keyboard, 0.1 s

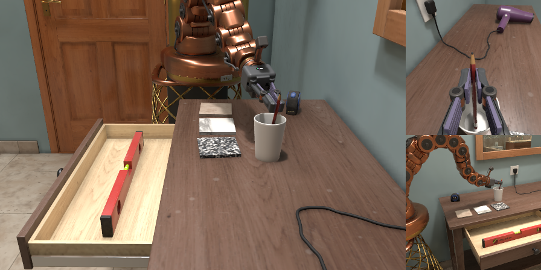R 162 289 811, 25 29 -92, -97 0 -26, 8. Camera 1230, 0 41 91, 100 0 0

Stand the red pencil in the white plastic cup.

> z31
